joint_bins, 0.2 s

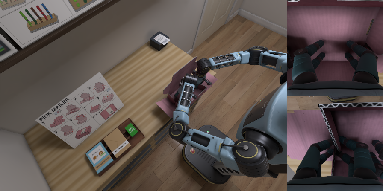R joints 47 34 -67 99 55 -93 -27, 433 -127 818, -1 -2 -100, 9 100 -2, 0, tips 18 1 127, 19 14 130, -19 4 127, -19 -9 128. L joints 52 15 -73 86 48 -89 -29, 456 9 820, 10 -1 -99, 8 100 0, 54, tips 18 35 131, 19 -35 131, -19 -35 131, -19 35 131. Torso joints 718. Base. Camera 254 477 1774, 37 -27 -89, -71 -70 -8

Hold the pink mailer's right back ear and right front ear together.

128 128 128 128 128 128 128 0 130 118 134 128 128 128 128 128 128 128 128 128 128 128 128 128 128 128 128 131 128 128 128 128 128 128 128 128 128 128 128 128 128 128 128 128
